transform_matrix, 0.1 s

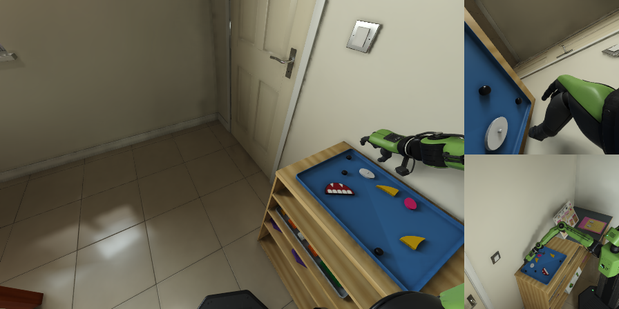R 537 -585 86, 33 -36 -87, 92 34 20, 44, tips 15 7 125, 15 87 125, 6 44 75, -10 40 65. Base. Head -7 46. Camera 130 -10 551, 69 -8 -72, -12 -99 0
matrix: -0.225 0.918 0.326 0.537 0.867 0.342 -0.363 -0.585 -0.445 0.201 -0.873 0.086; gripper: 0.044; thumb: 0.015 0.007 0.125; index: 0.015 0.087 0.125; middle: 0.006 0.044 0.075; ring: -0.010 0.040 0.065
base: 0.000 0.000 0.000
head: -0.116 0.799

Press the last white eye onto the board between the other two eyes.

matrix: -0.375 0.875 0.306 0.525 0.847 0.458 -0.272 -0.583 -0.378 0.157 -0.913 0.081; middle: 0.006 0.043 0.074
